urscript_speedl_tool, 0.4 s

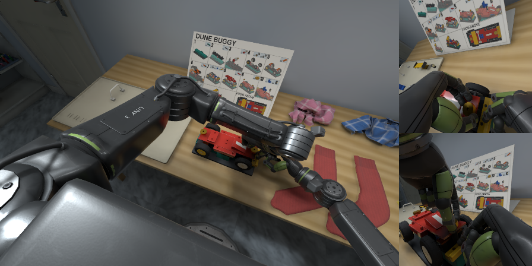R 216 562 293, -81 52 28, 8 -37 93, 0, tips 21 44 80, 19 42 122, 6 43 75, -10 40 66, -22 39 60. L 191 526 305, 0 100 -1, 34 -1 -94, 23, tips 18 -26 124, 24 -65 124, 6 -63 124, -10 -41 57, -22 -40 52. Base. Head 22 55. Camera 625, 0 82 58, 100 0 0

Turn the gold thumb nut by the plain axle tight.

speedl(in_tool([0.000, 0.000, 0.000, 0.00, 0.00, 0.00]), a=5) # right
rq_move(255) # right
set_thumb([0.000, 0.000, 0.000]) # right
set_index([0.001, -0.003, -0.001]) # right
set_middle([0.000, 0.000, 0.000]) # right
set_ring([0.000, 0.000, 0.000]) # right
set_little([0.000, 0.000, 0.000]) # right
speedl(in_tool([0.000, 0.002, 0.001, 0.01, 0.00, -0.33]), a=5) # left
rq_move(199) # left
set_thumb([0.001, -0.002, 0.000]) # left
set_index([0.000, 0.000, 0.000]) # left
set_middle([0.000, 0.000, 0.000]) # left
set_ring([0.000, 0.000, 0.000]) # left
set_little([0.000, 0.000, 0.000]) # left
set_base([0.000, 0.000, 0.000])
set_head([0.00, 0.00])
